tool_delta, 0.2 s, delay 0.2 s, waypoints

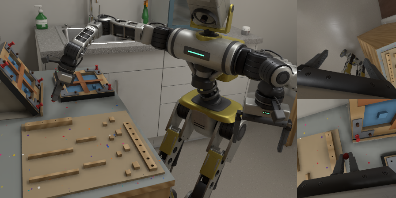R -355 567 1117, -38 91 -15, -36 1 93, 15. L 329 467 700, 0 100 0, -96 0 30, 110. Base. Camera 671, 2 45 89, 100 -6 0

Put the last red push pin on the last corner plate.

R473541489499499501485 L500500500 B500500500
